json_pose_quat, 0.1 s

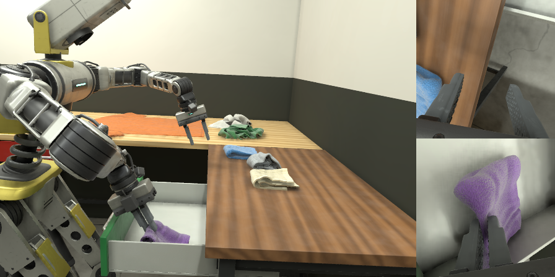R 334 -152 749, 48 -1 -88, 88 -2 48, 8. L 454 283 892, 35 0 -94, -94 0 -35, 52. Base. Camera 455 -966 1184, 2 97 -22, 100 -1 5
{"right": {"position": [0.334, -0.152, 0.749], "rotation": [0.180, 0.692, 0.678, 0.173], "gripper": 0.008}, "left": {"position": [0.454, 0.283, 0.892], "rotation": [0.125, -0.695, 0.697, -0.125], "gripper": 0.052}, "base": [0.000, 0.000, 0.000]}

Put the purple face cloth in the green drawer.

{"right": {"position": [0.325, -0.152, 0.738], "rotation": [0.135, 0.702, 0.687, 0.131], "gripper": 0.005}, "left": {"position": [0.470, 0.319, 0.895], "rotation": [0.150, -0.692, 0.691, -0.146]}}
